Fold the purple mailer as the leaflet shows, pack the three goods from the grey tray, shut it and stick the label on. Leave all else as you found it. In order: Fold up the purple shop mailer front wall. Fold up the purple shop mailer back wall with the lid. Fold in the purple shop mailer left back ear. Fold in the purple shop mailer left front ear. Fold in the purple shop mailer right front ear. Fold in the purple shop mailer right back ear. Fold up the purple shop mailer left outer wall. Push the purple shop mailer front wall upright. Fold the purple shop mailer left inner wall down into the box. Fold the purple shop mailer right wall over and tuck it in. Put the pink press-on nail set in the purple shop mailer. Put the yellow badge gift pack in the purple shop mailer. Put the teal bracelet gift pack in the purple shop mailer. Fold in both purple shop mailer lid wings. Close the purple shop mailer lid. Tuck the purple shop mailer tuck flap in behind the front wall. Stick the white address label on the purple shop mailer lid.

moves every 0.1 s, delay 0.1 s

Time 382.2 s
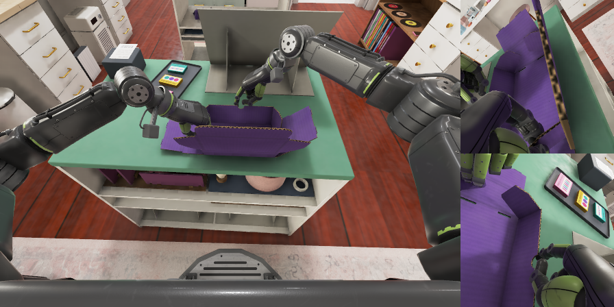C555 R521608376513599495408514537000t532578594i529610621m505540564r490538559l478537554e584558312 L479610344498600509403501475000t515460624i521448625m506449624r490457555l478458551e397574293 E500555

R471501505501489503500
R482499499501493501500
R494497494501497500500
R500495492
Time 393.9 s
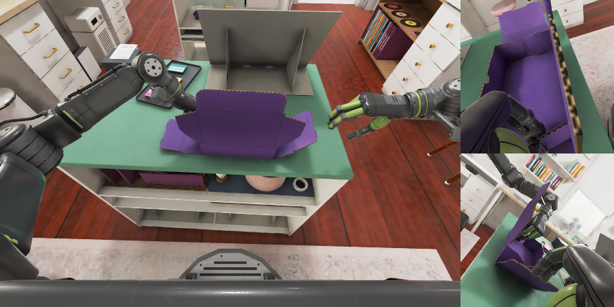C555 R578600341449585508415448513057t515511625i523583625m506584625r490540566l478539559e631564265 L479613348497596472403490477000t514460624i523448625m506449624r490457555l478458550e409574303 E500555

R487526501501500505500t500503500i500496500m500495500r499500500l501500500
R482509501t501512499i500490500m500490499r500500499l500500499
R479500500t500495501i500496500m500497501r500500501l500500501e499499504
R479499500m500499500e500496502
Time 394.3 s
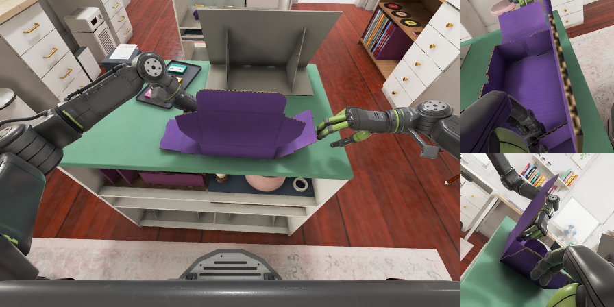C555 R571609342443582508419443512041t516521624i524578626m506578625r490540566l479539559e629570267 L479613348497596472403490477000t514460624i523448625m506449624r490457555l478458550e409574303 E500555

R480496501
R482492501
R483489501m500501500
R484488501
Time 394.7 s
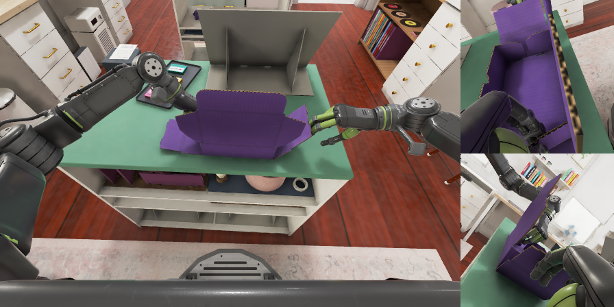C555 R563605342443582508419443512049t515515625i524579625m506579625r490540566l479539560e629569268 L479613348497596472403490477000t514460624i523448625m506449624r490457555l478458550e409574303 E500555

R484488500
R483489500
R481491501
R480493501
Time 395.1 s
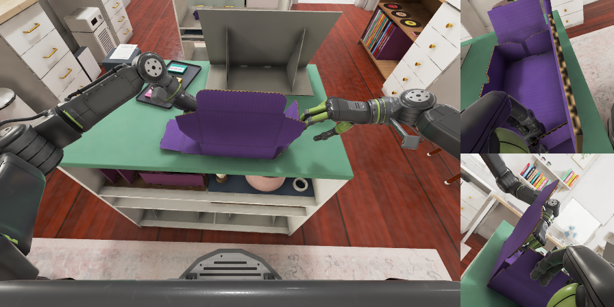C555 R557601343443582508419443512049t515515625i524579625m506579625r490540566l479539560e629569269 L479613348497596472403490477000t514460624i523448625m506449624r490457555l478458550e409574303 E500555

R480494501
R480496501
R479498501
R481499501e497498507
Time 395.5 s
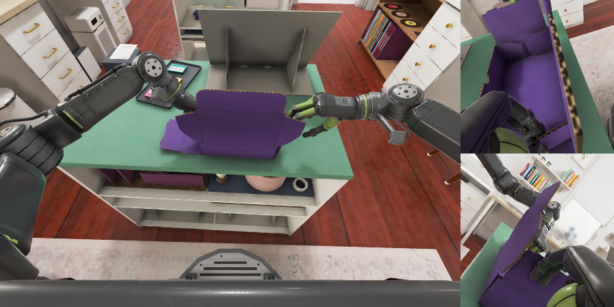C555 R549599344443582508419443512049t515515625i524579625m506579625r490540566l479539560e627570272 L479613348497596472403490477000t514460624i523448625m506449624r490457555l478458550e409574303 E500555

R488499500m500501501
hold
R499501499
hold
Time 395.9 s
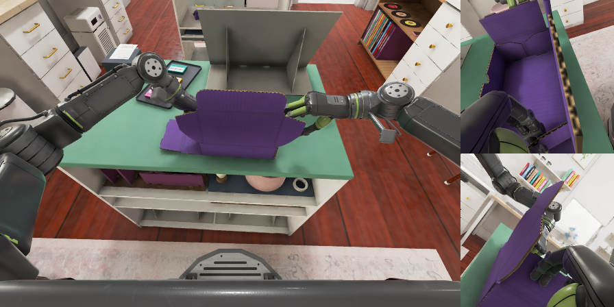C555 R545598344443582508419443512049t515515625i524579625m506579626r490540566l479539560e626570274 L479613348497596472403490477000t514460624i523448625m506449624r490457555l478458550e409574303 E500555

R498501499
R492503501500497500500
R485505503500494500500
R482505503500495500500
R483505502500497499500m500501499
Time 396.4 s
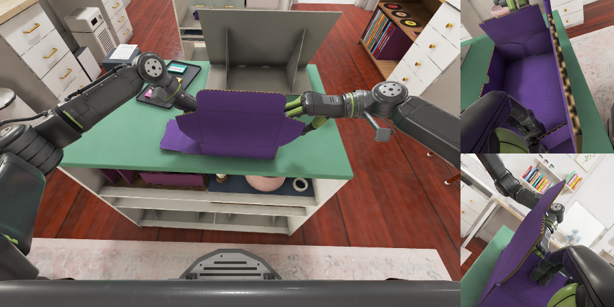C555 R541599344443582506419442508049t515515625i523578625m506579626r490540566l479539560e624571277 L479613348497596472403490477000t514460624i523448625m506449624r490457555l478458550e409574303 E500555

R484506501500499497500i500503500
R485506500500500495500
R487507500500500492500
R489508500499500489500i501503500m501501500
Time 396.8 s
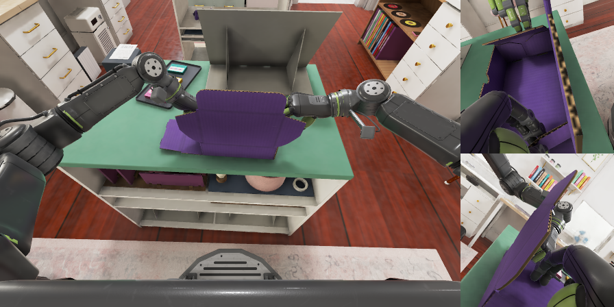C555 R535601345446584504416445506049t515515625i523578625m506580625r490540566l479539560e621572281 L479613348497596472403490477000t514460624i523448625m506449624r490457555l478458550e409574303 E500555

R490508500499500487500
R491508500500500488500i500501500m501501501e495486512
R494505500500500493500i500499500m500501501
R498502500
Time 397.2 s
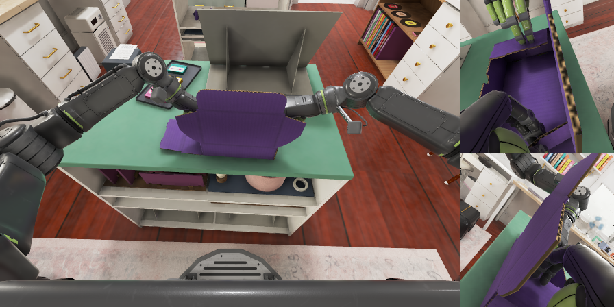C555 R531604345460592503408460507050t515514625i524581625m507579624r490540566l479539560e619568286 L479613348497596472403490477000t514460624i523448625m506449624r490457555l478458550e409574303 E500555

hold
Rt500501499
R499502500500500498500i500495500m499496500
R498505500499500492500
